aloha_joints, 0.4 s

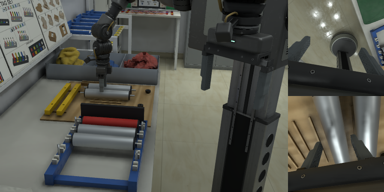R joints 72 97 -127 96 -36 -2 -46, 176 -667 73, 0 0 -100, -74 -68 0, 64. L joints 130 27 -129 90 -72 35 147, 564 287 452, 0 0 -100, 0 -100 0, 110. Torso joints 874. Base. Camera 1097 598 691, -64 -66 -39, -73 68 3
[2.262, 0.473, -2.247, 1.574, -1.254, 0.603, 2.560, 1.00, 1.255, 1.695, -2.209, 1.668, -0.621, -0.040, -0.806, 0.58, 0.874, 0.000, 0.000, 0.000]

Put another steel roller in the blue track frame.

[2.263, 0.473, -2.246, 1.575, -1.254, 0.603, 2.560, 1.00, 1.173, 1.607, -2.336, 1.658, -0.409, -0.065, -0.753, 0.58, 0.874, 0.000, 0.000, 0.000]
